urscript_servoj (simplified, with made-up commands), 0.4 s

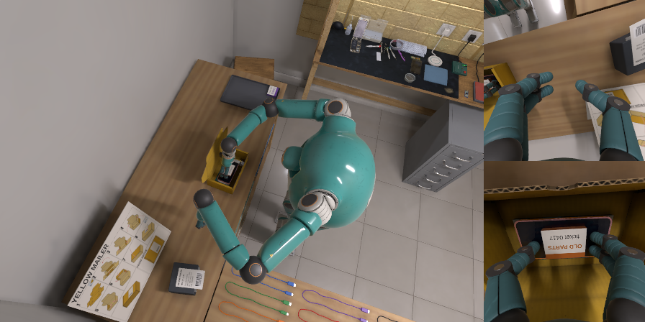R joints 74 20 -64 81 67 -92 -15, 450 25 35, 1 1 -100, 6 100 1, 77, tips 0 -48 146, 12 47 147, -12 47 147. L joints 59 80 -35 106 92 -102 -67, 421 364 212, 0 0 -100, 28 96 0, 34, tips 0 26 145, 12 -25 147, -12 -25 146. Torso joints 481. Base. Camera 199 719 1510, 12 -46 -88, -95 -32 4
right: servoj([1.2940, 0.3516, -1.1097, 1.4202, 1.1618, -1.6075, -0.2652])
right: rq_move(99)
right: set_thumb([0.000, -0.048, 0.146])
right: set_index([0.012, 0.047, 0.147])
right: set_middle([-0.012, 0.047, 0.147])
left: servoj([1.0294, 1.3944, -0.6098, 1.8555, 1.6082, -1.7874, -1.1643])
left: rq_move(186)
left: set_thumb([0.000, 0.026, 0.145])
left: set_index([0.012, -0.025, 0.147])
left: set_middle([-0.012, -0.025, 0.146])
set_torso([0.481])
set_base([0.000, 0.000, 0.0000])

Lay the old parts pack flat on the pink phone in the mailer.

right: servoj([1.2911, 0.3536, -1.1104, 1.4232, 1.1606, -1.6054, -0.2644])
right: rq_move(162)
right: set_thumb([0.000, -0.032, 0.145])
right: set_index([0.012, 0.035, 0.147])
right: set_middle([-0.012, 0.034, 0.147])
left: servoj([1.0303, 1.3950, -0.6090, 1.8547, 1.6087, -1.7876, -1.1650])
set_base([0.000, 0.000, -0.0001])
